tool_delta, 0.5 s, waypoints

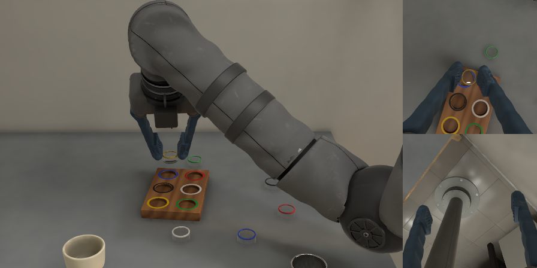R 381 146 891, 0 100 0, 62 0 78, 124. L -55 396 809, -1 87 50, 100 0 3, 23. Camera 457, 0 42 91, 100 1 0

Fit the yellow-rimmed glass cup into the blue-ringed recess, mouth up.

R500500500500500500500 L492495505501500500495
